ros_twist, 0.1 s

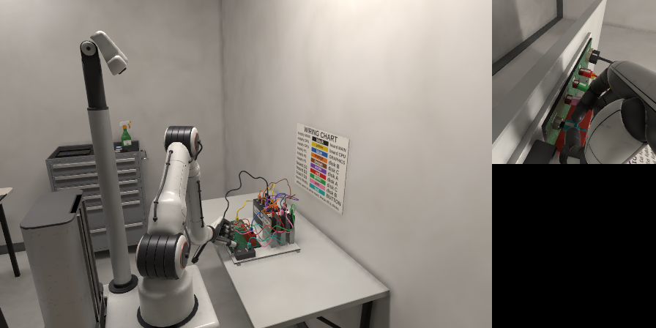R 423 450 46, 86 -2 -51, 1 100 -3, 2, tips 24 50 154, 26 81 157, 9 64 89, -15 61 79, -32 59 72. Base. Camera 17 -750 814, 34 89 -29, 93 -36 -1

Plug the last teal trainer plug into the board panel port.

twist: {linear: {x: 0.002, y: -0.005, z: -0.001}, angular: {x: 0.00, y: 0.00, z: 0.00}}
gripper: {position: 0.000}
thumb: {thumb_x: 0.000, thumb_y: 0.000, thumb_z: 0.000}
index: {index_x: 0.000, index_y: 0.000, index_z: 0.000}
middle: {middle_x: 0.000, middle_y: 0.000, middle_z: 0.000}
ring: {ring_x: 0.000, ring_y: 0.000, ring_z: 0.000}
little: {little_x: 0.000, little_y: 0.000, little_z: 0.000}
cmd_vel: {linear: {x: 0.000, y: 0.000}, angular: {z: 0.00}}
